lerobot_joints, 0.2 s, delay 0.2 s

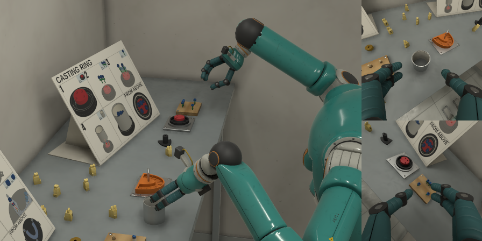R joints 151 26 113 110 103 96 114, 533 -438 973, 67 30 -68, 68 -62 39, 36, tips 0 -27 145, 12 26 146, -12 26 146. L joints 31 79 26 130 -96 76 -74, 492 300 946, 61 -35 -71, -50 -87 0, 80, tips 0 49 145, 12 -48 146, -12 -48 146. Torso joints 346. Base. Camera 193 1479 1706, 21 -89 -42, -97 -23 0
{"right_j1.pos": 150.9, "right_j2.pos": 25.5, "right_j3.pos": 113.5, "right_j4.pos": 110.1, "right_j5.pos": 103.1, "right_j6.pos": 96.0, "right_j7.pos": 113.8, "right_grip.pos": 29, "right_thumb_x.pos": 0.0, "right_thumb_y.pos": -27.0, "right_thumb_z.pos": 145.1, "right_index_x.pos": 11.5, "right_index_y.pos": 26.4, "right_index_z.pos": 146.2, "right_middle_x.pos": -11.5, "right_middle_y.pos": 26.4, "right_middle_z.pos": 146.2, "left_j1.pos": 31.1, "left_j2.pos": 78.8, "left_j3.pos": 26.4, "left_j4.pos": 129.7, "left_j5.pos": -96.1, "left_j6.pos": 75.9, "left_j7.pos": -74.5, "left_grip.pos": 63, "left_thumb_x.pos": 0.0, "left_thumb_y.pos": 49.2, "left_thumb_z.pos": 145.2, "left_index_x.pos": 11.5, "left_index_y.pos": -47.7, "left_index_z.pos": 146.5, "left_middle_x.pos": -11.5, "left_middle_y.pos": -47.7, "left_middle_z.pos": 146.5, "t1.pos": 346.4, "forward.pos": 0.0, "left.pos": 0.0, "turn_left.pos": 0.0}

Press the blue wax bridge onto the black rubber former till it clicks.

{"right_j1.pos": 150.7, "right_j2.pos": 22.2, "right_j3.pos": 118.2, "right_j4.pos": 114.2, "right_j5.pos": 113.2, "right_j6.pos": 88.1, "right_j7.pos": 127.6, "right_grip.pos": 29, "right_thumb_x.pos": 0.0, "right_thumb_y.pos": -27.2, "right_thumb_z.pos": 145.1, "right_index_x.pos": 11.5, "right_index_y.pos": 27.0, "right_index_z.pos": 146.1, "right_middle_x.pos": -11.5, "right_middle_y.pos": 27.0, "right_middle_z.pos": 146.1, "left_j1.pos": 31.2, "left_j2.pos": 78.8, "left_j3.pos": 26.5, "left_j4.pos": 129.7, "left_j5.pos": -96.0, "left_j6.pos": 76.0, "left_j7.pos": -74.4, "left_grip.pos": 63, "left_thumb_x.pos": 0.0, "left_thumb_y.pos": 49.3, "left_thumb_z.pos": 145.1, "left_index_x.pos": 11.5, "left_index_y.pos": -48.1, "left_index_z.pos": 146.5, "left_middle_x.pos": -11.5, "left_middle_y.pos": -48.1, "left_middle_z.pos": 146.5, "t1.pos": 345.8, "forward.pos": 0.0, "left.pos": 0.2, "turn_left.pos": 0.0}
